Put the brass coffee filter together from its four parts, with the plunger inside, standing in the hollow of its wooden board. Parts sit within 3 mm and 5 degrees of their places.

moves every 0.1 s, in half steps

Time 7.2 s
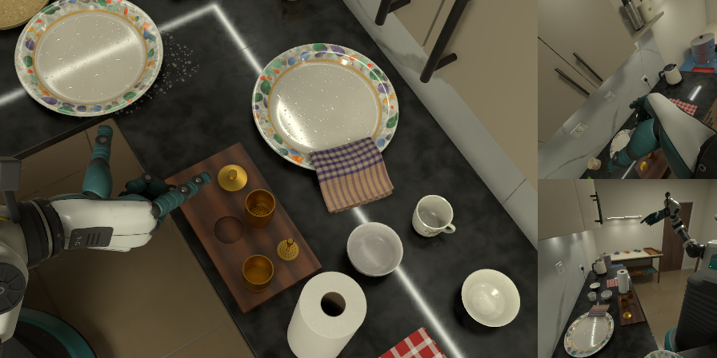C565 R478682343531536588591514462072t515488623i515605624m506544576r490540571l478539564e425694241

Rr500500495l501500495
hold
Rr500501497l500500498
Rl500500499
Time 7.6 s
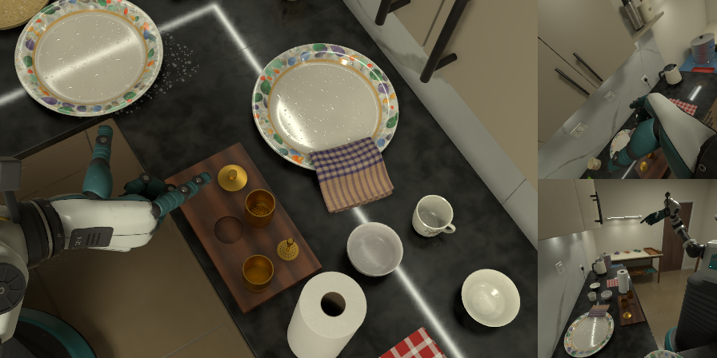C565 R478682343531536588591514462072t515488623i515605624m506543574r490540567l479539559e425694241

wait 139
R503494510505498504500t500502501i500496501
R508492518512496507500t500512502i500483502
R512492524519496511500t500512501i500483501
R515490527522494515500t500513501i500487501
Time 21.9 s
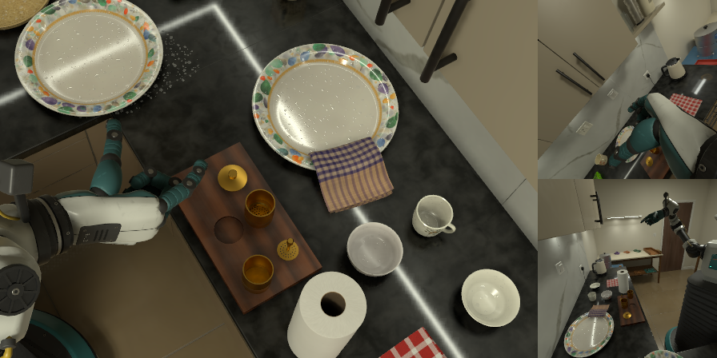C565 R480681345528531591591521465057t515495624i515591626m506543574r490540567l479539559e428695242

R519486529525494518500i500489500
R524484533531494520500i500488500
R526486533533494521500t500502498
R527486531533492521500t500507499i500488500
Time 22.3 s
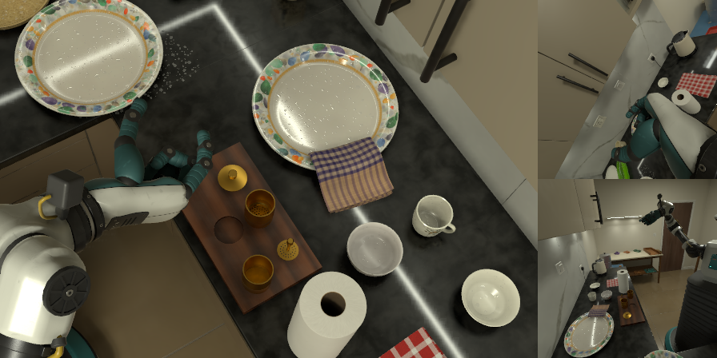C565 R485678351520514597588540476042t515504625i515578625m506543574r490540567l479539559e434698245

R530488528532494523500t500510500i500495500
R531488526532494523500t500511500i500495500
R531490526534494523500t500511500i500496500
R531492525534494523500t500510500
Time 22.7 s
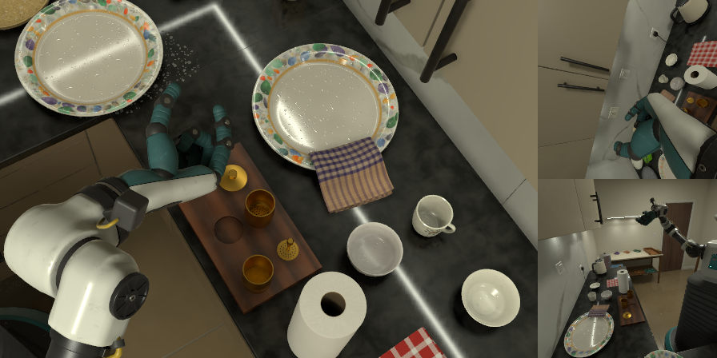C565 R491675356515494599581558491027t515516625i515571626m506543574r490540567l479539559e442703248

R534492523532496523500t500499500i500498500r500500499
R533494521532496523500t500509498i501488497m500500499r500500498l500501499
R533496521532494523500t500505500i499500500m500500501r500500499l500501500
R533496519532494523500t500510498i500493498m500501500
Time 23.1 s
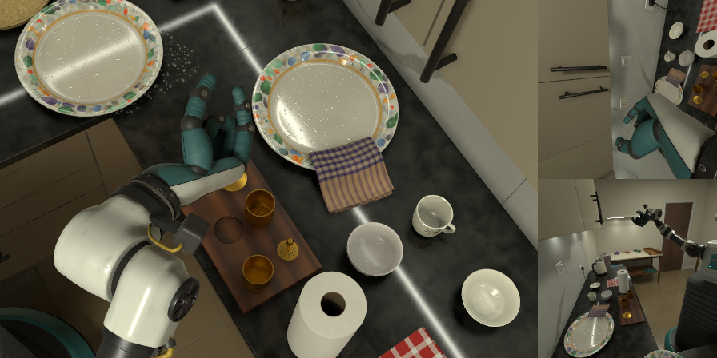C565 R498674360514473595570571509014t515524624i516563624m506543573r490540565l478539559e449709251

R536498518532496523500t501517496i502487496m500500497r500500497l501500498
R534500517534496523500t500499500i500503500m500501500r500500501l500499501
R535502515534496523500i499508502m500500501
R535504515534494523500
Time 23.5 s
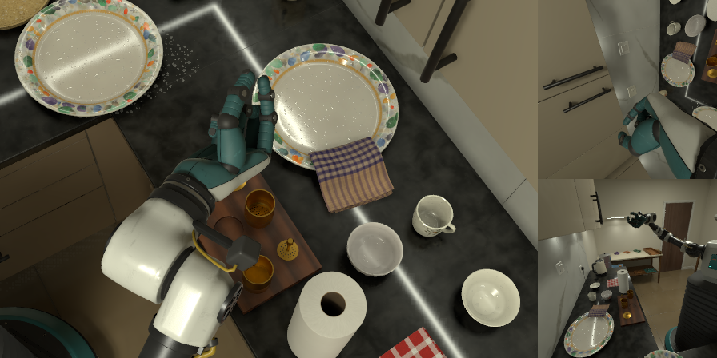C565 R506673362517454587557577530010t516529623i516564624m506544573r490540565l478539559e455717254

R533508515533494521500
R534508513533496521500
R533510510533496521500
R533510510533496521500
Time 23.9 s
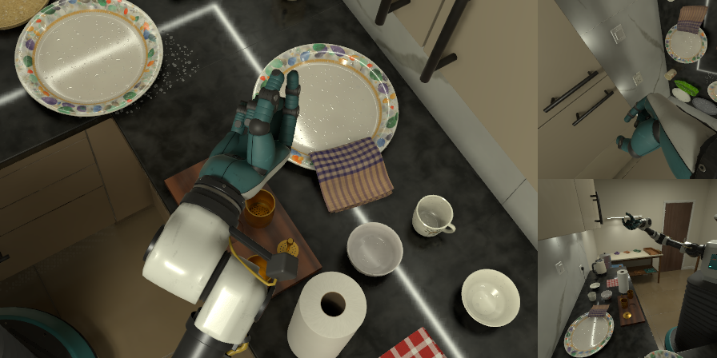C565 R514675364523438575543575550017t515524624i515568626m506544574r490540566l478539560e461726258

R531512509535496522500
R529514509535496522500
R527516508535496522500
R527516508533496521500
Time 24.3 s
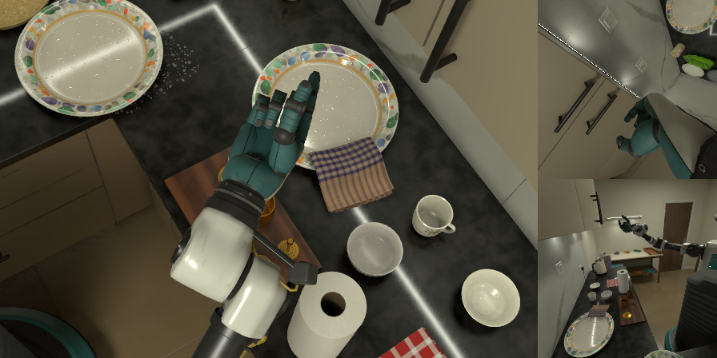C565 R521678364531425558530566569017t515524624i515568626m506544574r490540566l478539560e465738263

R526516505535496520500e511546521
R524518505535498520500e508542518
R523522502535500520500e509552522
R520520499535498520500
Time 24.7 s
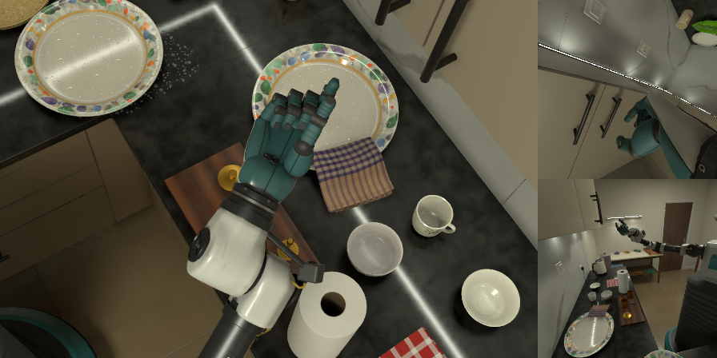C565 R527682364542418539520550584017t515524624i515568626m506544574r490540566l478539560e467746266

R519522501535498520500
R517520500534498517500
R511514500526500512500e500562539
R504508501514500508500e500544528
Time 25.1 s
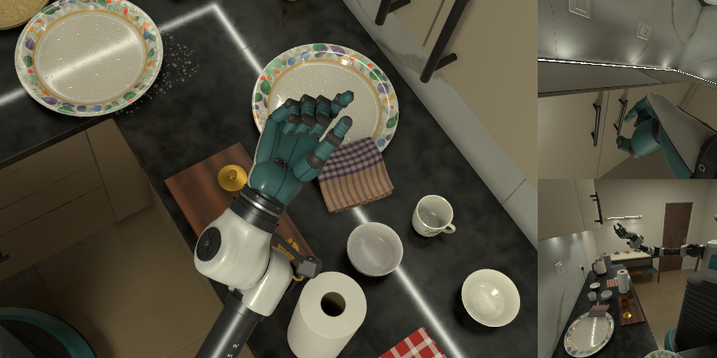C565 R532687362552417521514532594017t515524624i515568626m506544574r490540566l478539560e468758273

R501502503511500506500e500534523
R499500502511500506500e500534528
R501500503509500504500
R501502503509502505500e502512507
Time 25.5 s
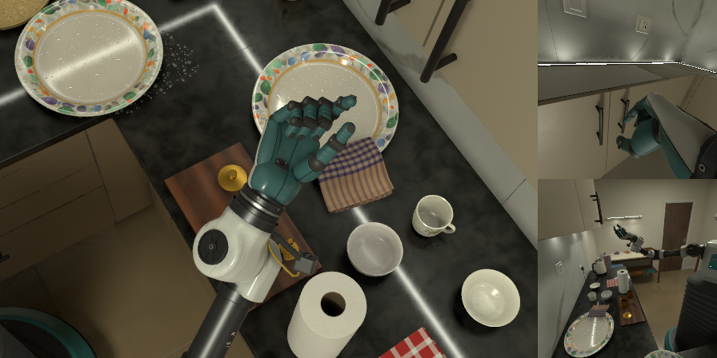C565 R533689362555418515512526596017t515524624i515568626m506544574r490540566l478539560e468764277

R502502501511502506500e502486490
R505506498516500508500
R510520497525498514500
R511528498532500516500
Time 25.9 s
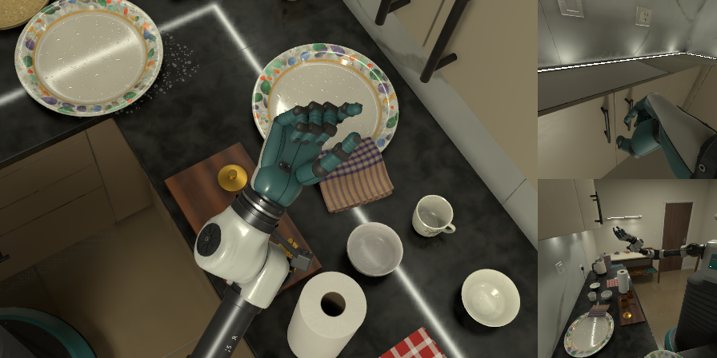C565 R535692360561421505511515598017t515524624i515568626m506544574r490540566l478539560e468764276

R510528497535500520500
R510530497537500520500
R509528493535502520500
R508532490535504520500
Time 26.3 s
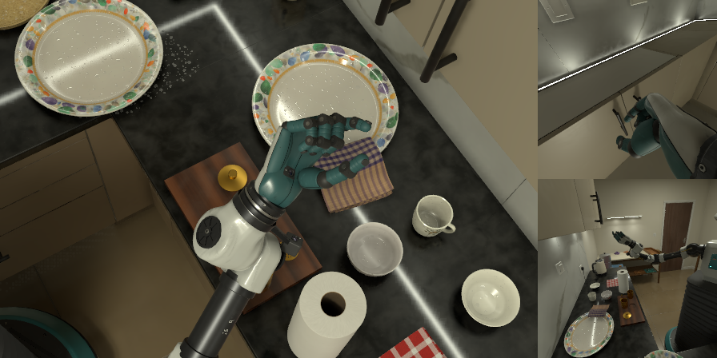C565 R539700358571431486511491599017t515524624i515568626m506544574r490540566l478539560e466774284

R506534489535502522500
R505536491535502522500
R507538492535502522500
R507540492535504522500
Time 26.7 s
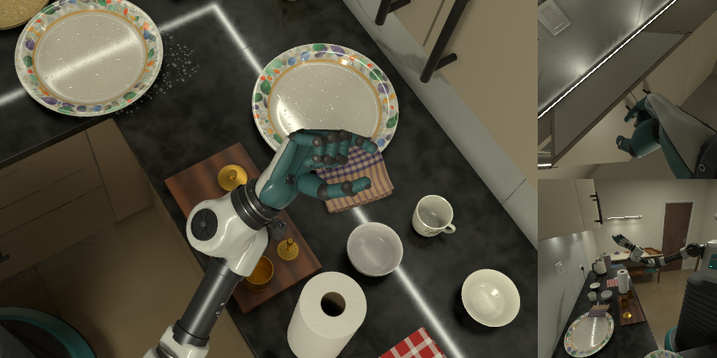C565 R541709355580449470516469594017t515524624i515568626m506544574r490540566l478539560e464782292

R507542492533504521500
R505544493533504521500
R504546495534504523500
R503548497534504523500
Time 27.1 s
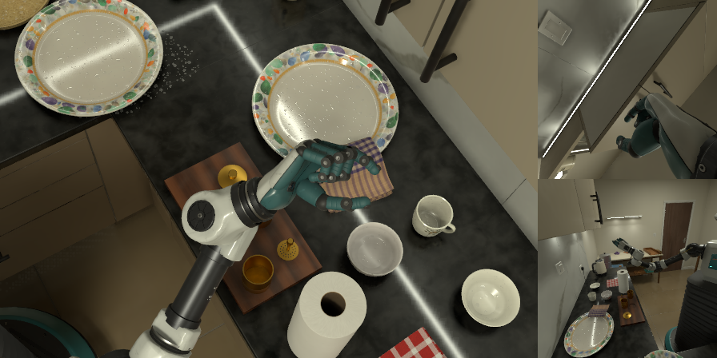C565 R544719353586471458524450583017t515524624i515568626m506544574r490540566l478539560e460788299

R503550497532504523500
R504550500532504523500
R504552501532504523500
R501554503533504525500
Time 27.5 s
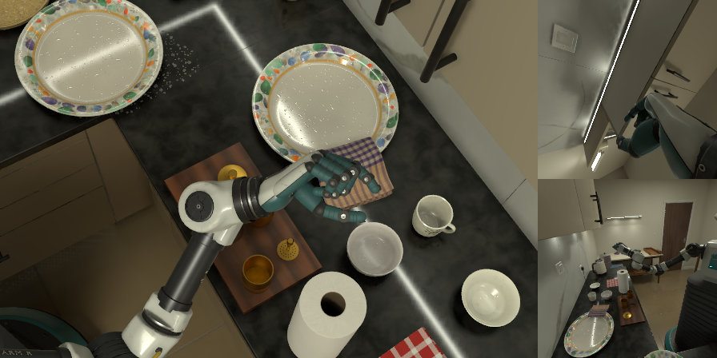C565 R545732353587496452536437569017t515524624i515568626m506544574r490540566l478539560e457793306

R500556504533504525500
R500556506531504525500
R499558508531504525500
R496558509531506526500
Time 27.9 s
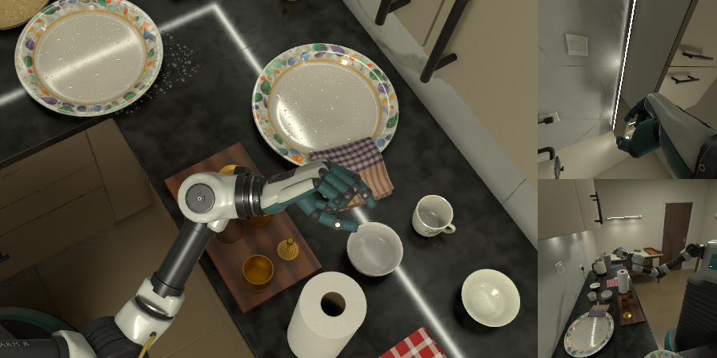C565 R546746354584523452549431553017t515524624i515568626m506544574r490540566l478539560e454796313

R496558511531506526500
R495560513531506526500
R496562516531506526500
R494562517529508526500
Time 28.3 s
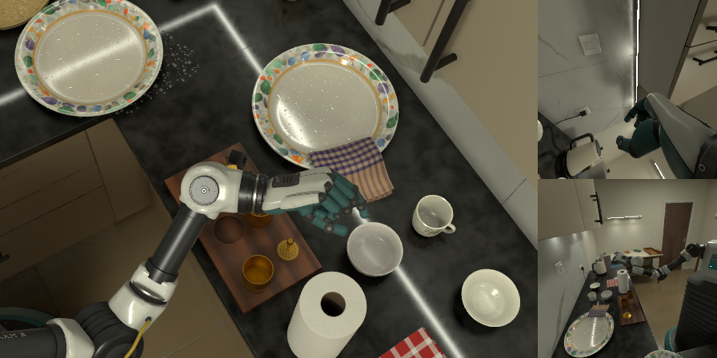C565 R546760357576549456564432535017t515524624i515568626m506544574r490540566l478539560e451797319

R493560519529508526500
R490562520529510526500
R490562520530510528500
R488562521528510528500
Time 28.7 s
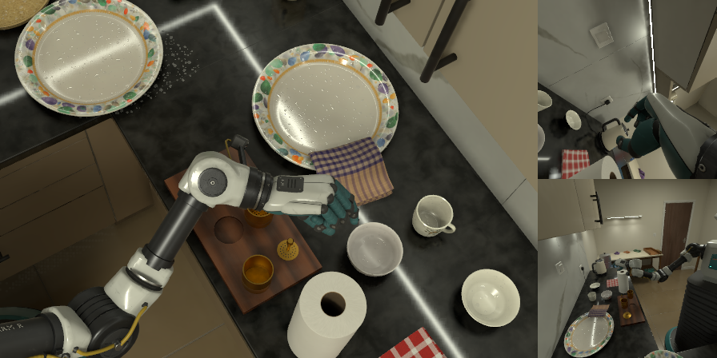C565 R544775362561570464578440517017t515524624i515568626m506544574r490540566l478539560e448797325

R488560521526512527500
R486560520526514527500
R483560522528514528500
R481560521526514527500
